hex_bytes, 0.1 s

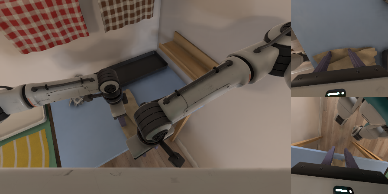R 14 501 107, 0 100 0, -85 0 -53, 40. L -115 559 264, 0 100 0, -36 0 93, 70. Base. Head 0 56. Camera 573, 0 83 56, 100 0 0

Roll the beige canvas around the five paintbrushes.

800800800800800800B068447FB806800800800748800800800800800
